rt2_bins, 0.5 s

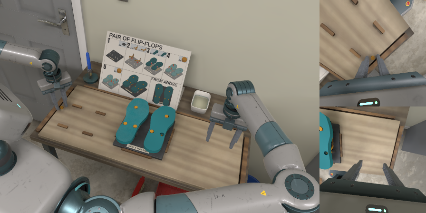R 579 -414 166, 0 0 -100, 12 -99 0, 80. L 516 308 38, 0 0 -100, -87 49 0, 29. Base. Camera -87 -398 978, 64 24 -73, 43 -90 9

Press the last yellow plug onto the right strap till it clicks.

0 128 128 128 128 128 128 97 128 128 128 128 128 128 255 128 128 128
